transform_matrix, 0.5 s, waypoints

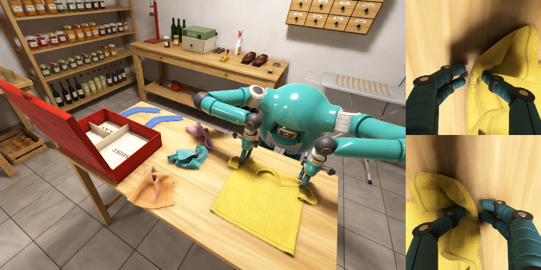R 403 -141 22, -5 0 -100, -100 1 5, 24, tips 0 -21 145, 12 20 146, -12 20 146. L 401 139 22, -6 0 -100, 100 0 -6, 25, tips 0 22 145, 12 -20 146, -12 -20 146. Base. Camera 1116 -7 714, -68 -37 -63, -51 86 5
right matrix: -0.006 -0.999 -0.054 0.403 -1.000 0.006 -0.002 -0.141 0.002 0.054 -0.999 0.022; gripper: 0.024; thumb: 0.000 -0.021 0.145; index: 0.012 0.020 0.146; middle: -0.012 0.020 0.146
left matrix: -0.001 0.998 -0.060 0.401 1.000 0.001 -0.002 0.139 -0.002 -0.060 -0.998 0.022; gripper: 0.025; thumb: 0.000 0.022 0.145; index: 0.012 -0.020 0.146; middle: -0.012 -0.020 0.146
base: 0.000 0.000 0.000

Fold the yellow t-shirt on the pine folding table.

right matrix: -0.005 -0.998 -0.055 0.400 -1.000 0.005 -0.001 -0.141 0.001 0.055 -0.999 0.022; gripper: 0.030; thumb: 0.000 -0.024 0.145; index: 0.012 0.023 0.146; middle: -0.012 0.023 0.146
left matrix: -0.001 0.998 -0.058 0.398 1.000 0.001 -0.003 0.139 -0.003 -0.058 -0.998 0.022; gripper: 0.030; thumb: 0.000 0.024 0.145; index: 0.012 -0.024 0.147; middle: -0.012 -0.023 0.146
